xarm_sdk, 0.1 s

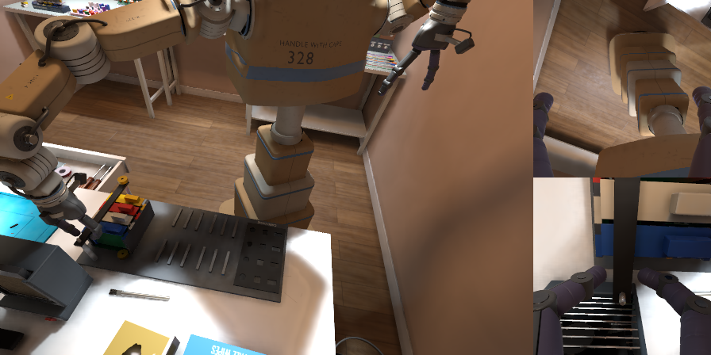R 242 -676 106, 0 1 -100, 51 86 0, 28, tips 0 -23 146, 0 22 146. L 281 144 438, 0 0 -100, 0 -100 0, 126, tips 0 75 146, 0 -74 147. Base. Camera 682 -431 689, -61 33 -72, 38 92 11
right.set_servo_cartesian([241.8, -675.8, 105.9, 179.7, -0.2, 149.6])
right.set_gripper_position(192)
right.move_thumb(0.0, -22.8, 145.9)
right.move_index(0.0, 22.3, 146.4)
left.set_servo_cartesian([281.4, 143.8, 438.0, -179.8, 0.1, 0.0])
left.set_gripper_position(850)
left.move_thumb(0.0, 74.6, 146.0)
left.move_index(0.0, -74.0, 146.6)
base.move(0.0, 0.0, 0.0)

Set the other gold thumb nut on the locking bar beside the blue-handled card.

right.set_servo_cartesian([242.1, -675.7, 114.6, 179.7, -0.2, 149.6])
right.set_gripper_position(230)
right.move_thumb(0.0, -26.0, 145.9)
right.move_index(0.0, 24.7, 146.7)
left.set_servo_cartesian([281.3, 143.9, 438.0, -179.8, 0.1, 0.0])
base.move(0.1, 0.0, 0.0)
